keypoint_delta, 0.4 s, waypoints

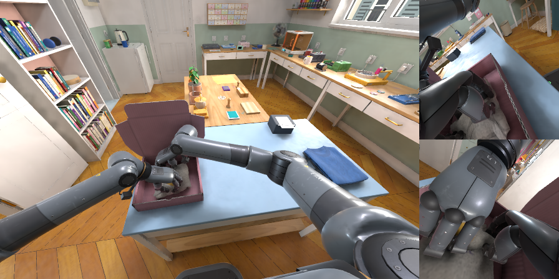R -193 551 383, 0 100 0, -100 0 -6, 19, tips 18 35 121, 26 72 124, 6 70 124, -15 71 121. L -168 549 284, 1 100 -1, -95 1 -31, 16, tips 18 -38 120, 25 -65 124, 6 -75 124, -15 -72 121. Base. Head -9 43. Camera 580, 0 68 73, 100 0 0

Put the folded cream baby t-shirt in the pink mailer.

R497501499505500500496500499t500495502i500501501m500499500r500496500 L498500500494501498504500501t499506502i500499500m500503500r500506500 B500500500 E499500
